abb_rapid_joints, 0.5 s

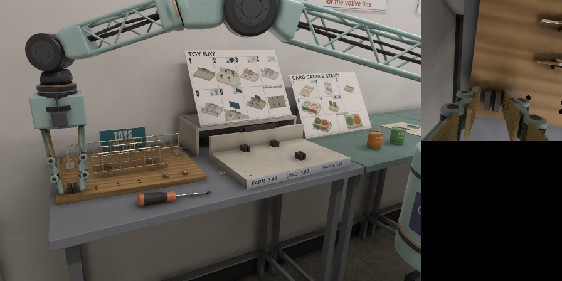R joints 25 70 38 0 73 69, 1019 -453 46, 0 0 -100, -100 7 0, 38. Torso joints 126. Base. Camera 1006 392 411, -41 -86 -31, -90 43 0
MoveAbsJ [24.6,69.5,37.6,0.0,72.8,69.4], vmax, fine, tool0;
g_MoveTo 37.8;
Set_torso [126.5];
Set_base [0.0,0.0,0.0];

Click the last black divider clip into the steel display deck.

MoveAbsJ [24.6,69.6,37.5,0.0,72.9,69.4], vmax, fine, tool0;
g_MoveTo 0.0;
Set_base [-0.1,0.0,0.0];
